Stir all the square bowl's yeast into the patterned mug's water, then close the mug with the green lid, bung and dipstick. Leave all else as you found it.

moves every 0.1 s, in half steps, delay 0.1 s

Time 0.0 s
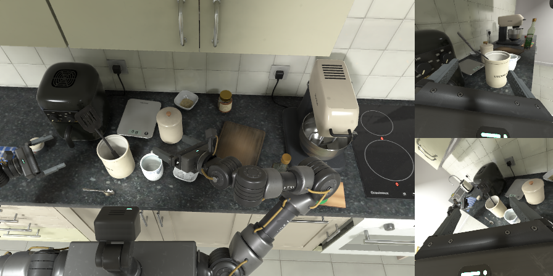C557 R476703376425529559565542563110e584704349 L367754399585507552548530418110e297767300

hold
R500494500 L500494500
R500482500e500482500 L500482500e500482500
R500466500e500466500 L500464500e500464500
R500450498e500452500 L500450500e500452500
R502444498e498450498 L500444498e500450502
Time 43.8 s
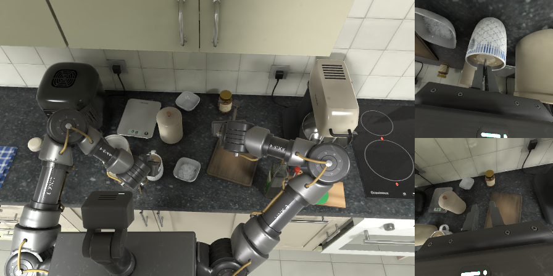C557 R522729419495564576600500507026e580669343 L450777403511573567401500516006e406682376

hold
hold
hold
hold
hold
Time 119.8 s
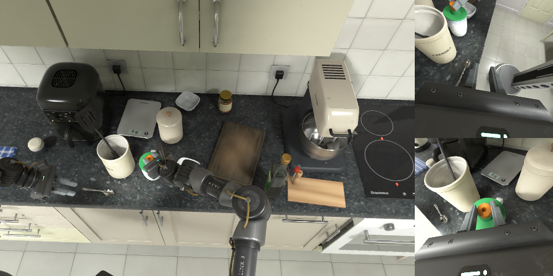C557 R448773404445557561574499568030e538715332 L389760363574567504505500400024e304718306

hold
hold
hold
hold
hold
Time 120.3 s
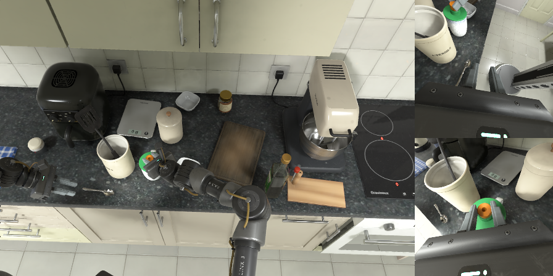C557 R448773404445557561574499568030e538715332 L389760363574567504505500400024e304718306

hold
hold
hold
hold
hold
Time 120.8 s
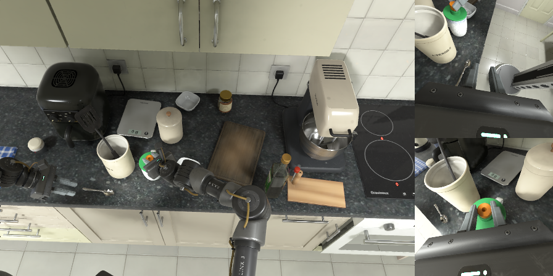C557 R448773404445557561574499568030e538715332 L389760363574567504505500400024e304718306

hold
hold
hold
hold
hold
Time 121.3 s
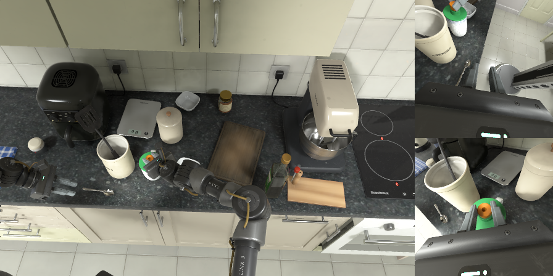C557 R448773404445557561574499568030e538715332 L389760363574567504505500400024e304718306

hold
hold
hold
hold
hold
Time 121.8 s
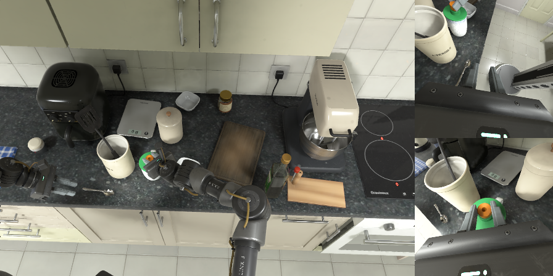C557 R448773404445557561574499568030e538715332 L389760363574567504505500400024e304718306

hold
hold
hold
hold
hold
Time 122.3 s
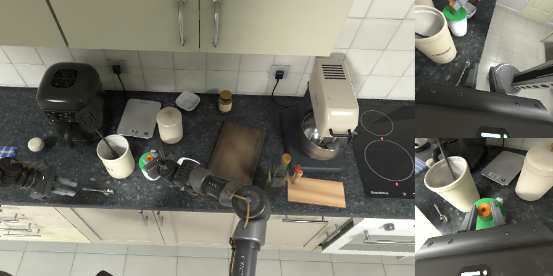C557 R448773404445557561574499568030e538715332 L389760363574567504505500400024e304718306

hold
hold
hold
hold
hold
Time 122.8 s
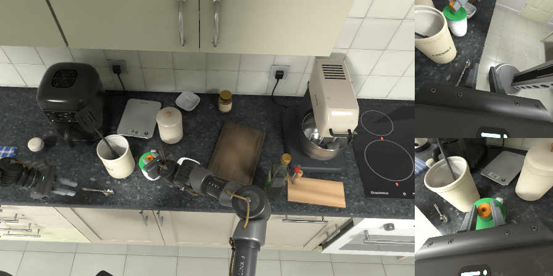C557 R448773404445557561574499568030e538715332 L389760363574567504505500400024e304718306

hold
hold
hold
hold
hold
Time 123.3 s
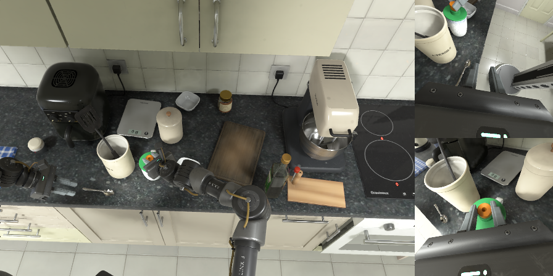C557 R448773404445557561574499568030e538715332 L389760363574567504505500400024e304718306

hold
hold
hold
hold
hold
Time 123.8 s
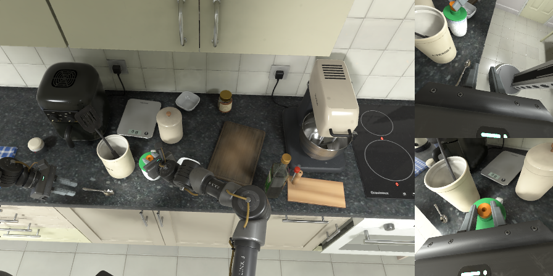C557 R448773404445557561574499568030e538715332 L389760363574567504505500400024e304718306

hold
hold
hold
hold
hold
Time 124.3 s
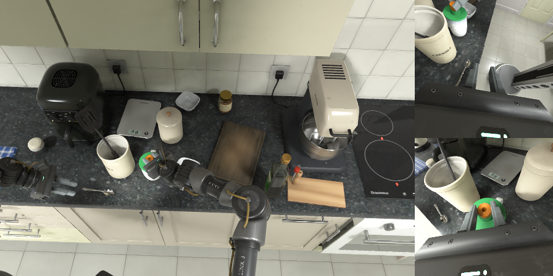C557 R448773404445557561574499568030e538715332 L389760363574567504505500400024e304718306

hold
R501552502
R501554502
R501558502
R501560502
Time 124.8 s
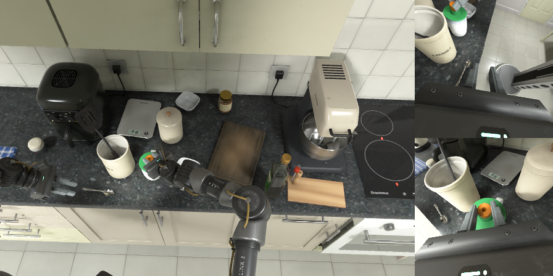C557 R448773404445557561574499568030e538715332 L389760363574567504505500400024e304718306

hold
hold
hold
hold
hold
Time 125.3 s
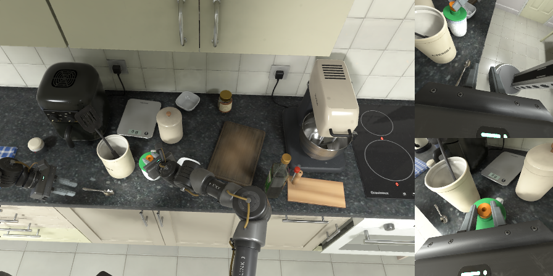C557 R448773404444556561574499568030e538715332 L389760363574567504505500400024e304718306

hold
hold
hold
hold
hold
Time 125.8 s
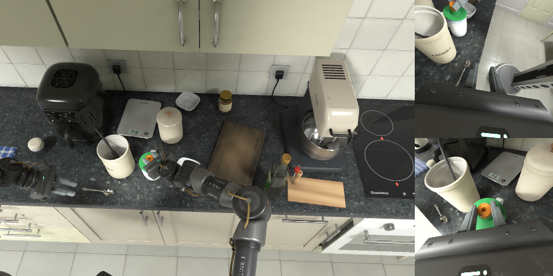C557 R448773404444556561574499568030e538715332 L389760363574567504505500400024e304718306

hold
hold
hold
hold
hold
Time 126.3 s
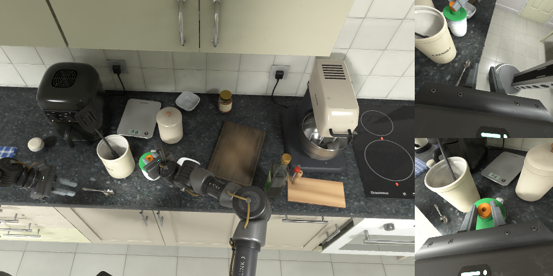C557 R448773404444556561574499568030e538715332 L389760363574567504505500400024e304718306

hold
hold
hold
hold
hold
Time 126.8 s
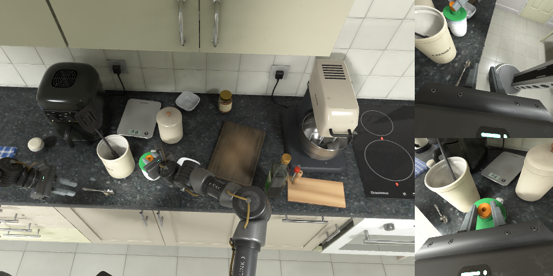C557 R448773404444556561574499568030e538715332 L389760363574567504505500400024e304718306

hold
R501538502493500495500
R500520500496500497500
R500512500499500498500
R500506500499500498520
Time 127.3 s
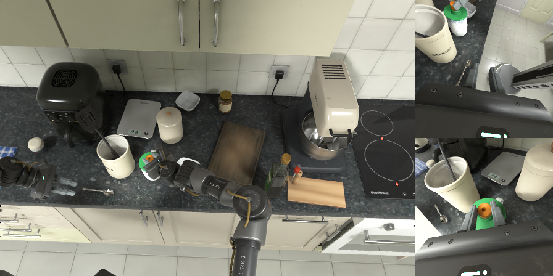C557 R448773404445556561574499567030e539715332 L389761364574567504505500400024e304718306

Re494492501
hold
hold
R502498499
R509492491
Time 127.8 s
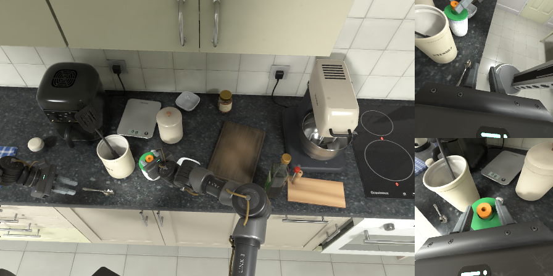C557 R448774404445557561574499567050e538714332 L389761364574567504505500400024e304718306

R518484482
R532476464
R543470448
R558476427500498500500
R568486416
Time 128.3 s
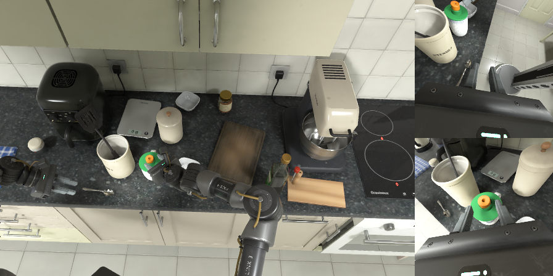C557 R456768394445557561574499568050e550709328 L389761364574567504505500400024e304718306

R577494416
R582498422497498499500e590484452
R591498435e591486444
R599500447497498499497
R606500457
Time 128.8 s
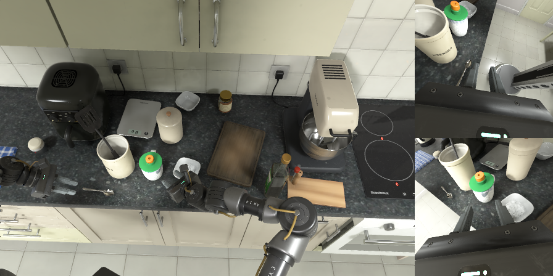C557 R476767377445558560573499568047e572706316 L389761364574567504505500400024e304718306

R613502462
R612502465e592506415
R612502465499498498500
R609500464
R611502463
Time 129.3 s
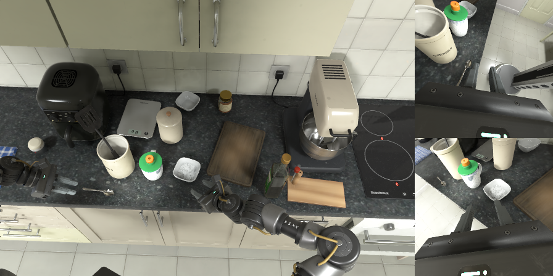C557 R503767368444558559572499569047e594708295 L389761364574567504505500400024e304718306

R612502465497498499500
R612500465e555510399
R612500465e546508399
R610500466
R610500466
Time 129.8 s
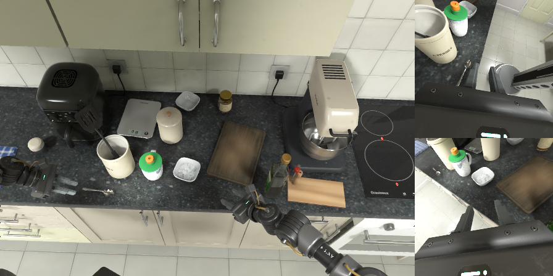C557 R531767359444559558572499570047e607712270 L389761364574567504505500400024e304718306

R610500466497498499497
R612500465
R611502468
R608502474499500498500
R602500486e503506461
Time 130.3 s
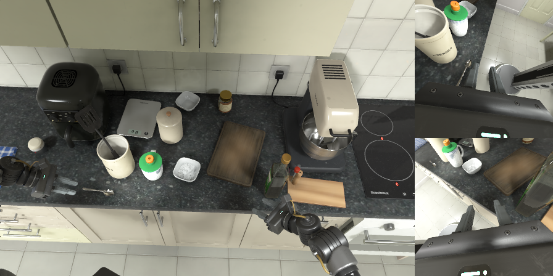C557 R558767351444560557571499570044e612717250 L389761364574567504505500400024e304718306

R597500502e500494482
R591500518499498498500e500490504
R585502536
R579500553
R572502569497500499500
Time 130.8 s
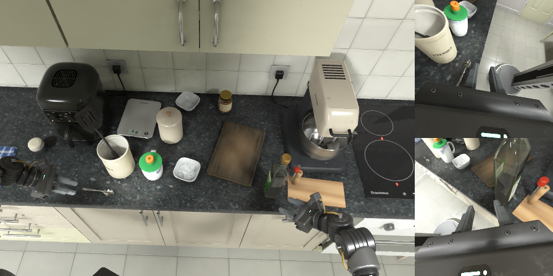C557 R578767355443560556570499571044e612715250 L389761364574567504505500400024e304718306

R567500583
R564500594
R563500596499500498500
R560502595
R555502589
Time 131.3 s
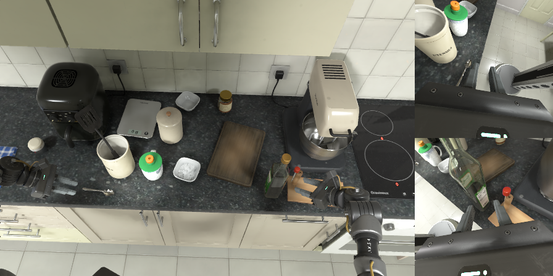C557 R596767377443561555569500572044e604712278 L389761364574567504505500400024e304718306

R542502568
R526500545
R513500522
hold
R503500501500500500500
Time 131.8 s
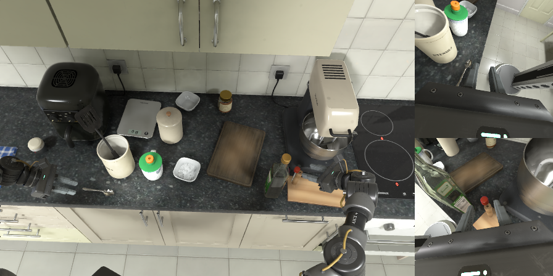C557 R602767388444562555570500572044e596715294 L389761364574567504505500400024e304718306

hold
hold
hold
hold
hold
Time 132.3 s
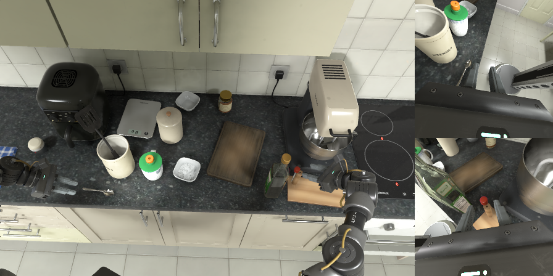C557 R602767388443562555570500572044e595715294 L389761364574567504505500400024e304718306

hold
hold
hold
hold
hold
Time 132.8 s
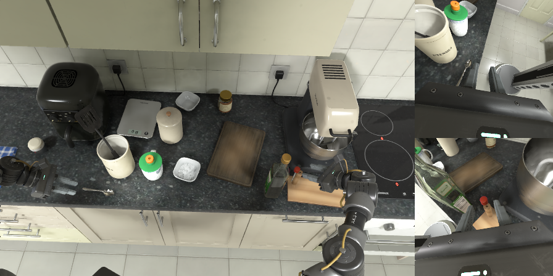C557 R602767388443562555570500572044e595715294 L389761364574567504505500400024e304718306

hold
hold
hold
hold
hold
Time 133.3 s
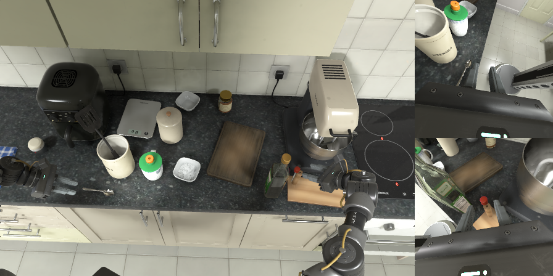C557 R602767388443562555570500572044e595715294 L389761364574567504505500400024e304718306

hold
hold
hold
hold
hold
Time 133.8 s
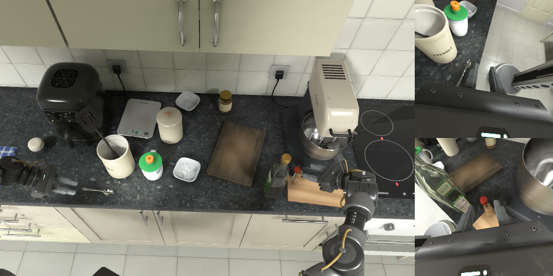C557 R602767388443562555570500572044e595715294 L389761364574567504505500400024e304718306

hold
hold
hold
hold
hold
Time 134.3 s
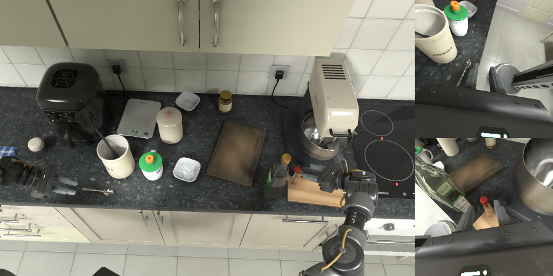C557 R602767388443562555570500572044e595715294 L389761364574567504505500400024e304718306

hold
hold
R495506504
R487514511
R478524520
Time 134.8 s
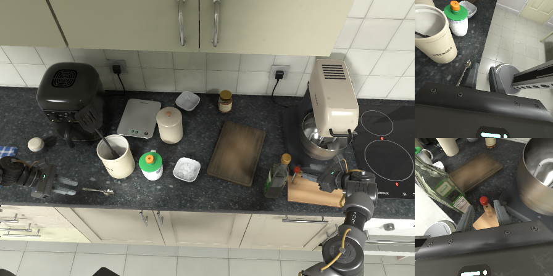C557 R601768389443562555570500572044e595716295 L389761364574567504505500400024e304718306

R472530525
R471532528
R474528524
R480518519
R489510510
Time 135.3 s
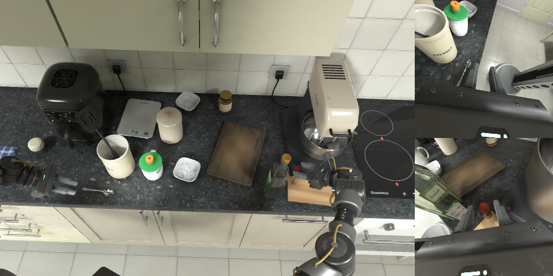C557 R595775395443562555569500572044e592720299 L389761364574567504505500400024e304718306

R495504504
R498502501
hold
R500500500500500500460
R500500500500500500460
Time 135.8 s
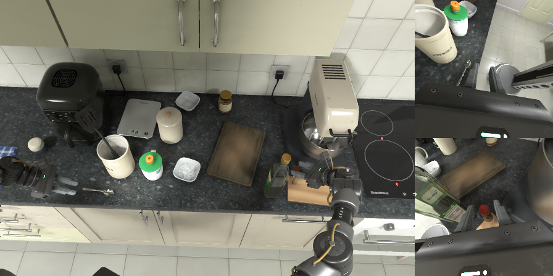C557 R594775395443562555570500572044e592721300 L389761364574567504505500400024e304718306

R500502500500500500460
R500502500500500500461
hold
hold
hold
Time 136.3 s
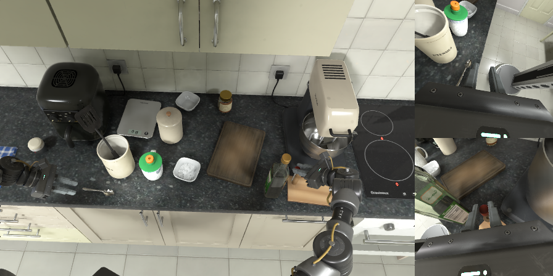C557 R594775395443562555570500572020e592721300 L389761364574567504505500400024e304718306

hold
hold
hold
hold
hold
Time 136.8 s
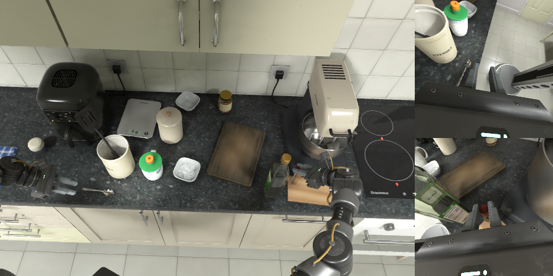C557 R594775395443562555570500572020e592721300 L389761364574567504505500400024e304718306

hold
hold
hold
hold
hold
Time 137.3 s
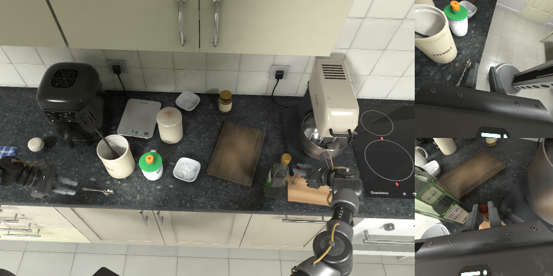C557 R594775395443562555570500572020e592721300 L389761364574567504505500400024e304718306

hold
hold
hold
hold
hold
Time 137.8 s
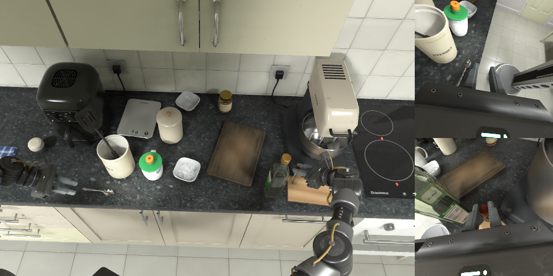C557 R594775395443562555570500572020e592721300 L389761364574567504505500400024e304718306

hold
hold
hold
hold
hold
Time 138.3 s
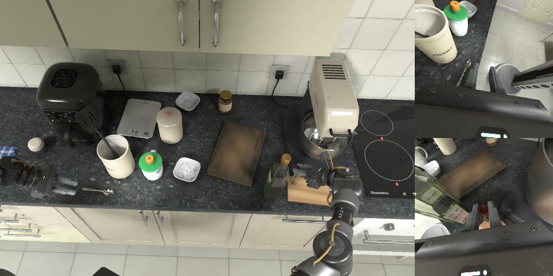C557 R594775395443562555570500572020e592721300 L389761364574567504505500400024e304718306

hold
hold
hold
hold
hold
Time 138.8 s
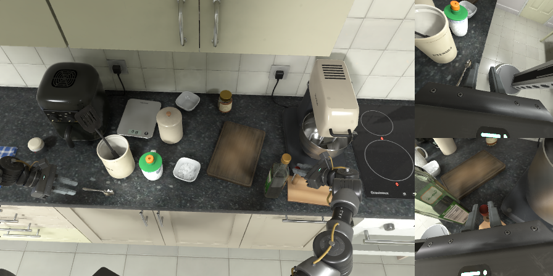C557 R594775395443562555570500572020e592721300 L389761364574567504505500400024e304718306

hold
hold
hold
hold
hold
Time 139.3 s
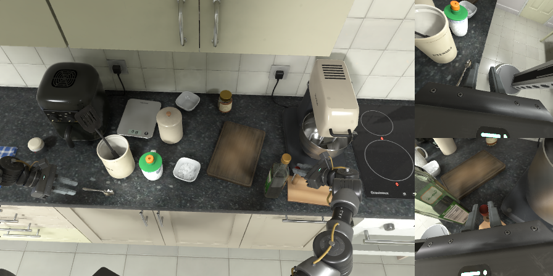C557 R594775395443562555570500572020e592721300 L389761364574567504505500400024e304718306

hold
hold
hold
hold
hold
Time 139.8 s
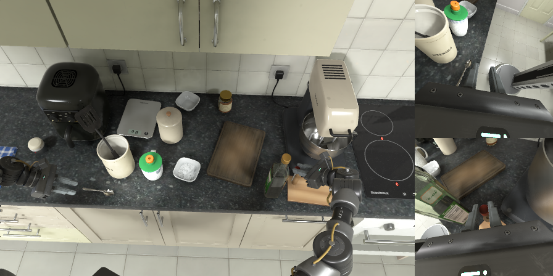C557 R594775395443562555570500572020e592721300 L389761364574567504505500400024e304718306

hold
hold
hold
hold
hold
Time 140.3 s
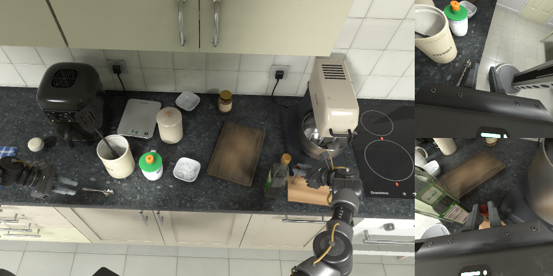C557 R594775395443562555570500572020e592721300 L389761364574567504505500400024e304718306

hold
hold
hold
hold
hold
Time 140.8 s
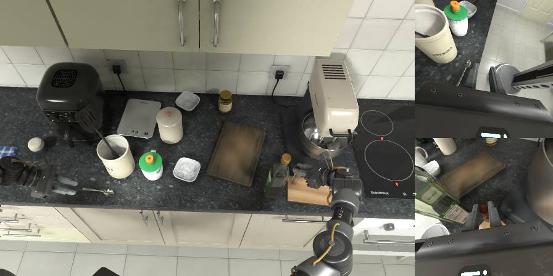C557 R594775395443562555570500572020e592721300 L389761364574567504505500400024e304718306

hold
hold
hold
hold
hold
